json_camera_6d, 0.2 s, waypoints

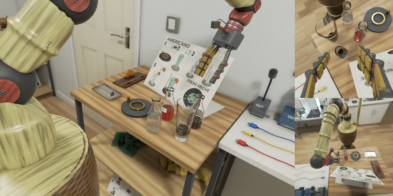R 228 -89 787, -44 86 25, -38 -43 82, 72. Base. Camera 535, 6 -86 -50
{"arm": {"position": [0.228, -0.089, 0.787], "rotation": [-0.814, -0.263, -0.518, -0.381, -0.431, 0.818], "gripper": 0.072}, "base": [0.000, 0.000, 0.000]}

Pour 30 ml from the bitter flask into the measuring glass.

{"arm": {"position": [0.209, -0.103, 0.795], "rotation": [-0.719, -0.134, -0.682, -0.619, -0.323, 0.716], "gripper": 0.072}, "base": [0.000, 0.000, 0.000]}
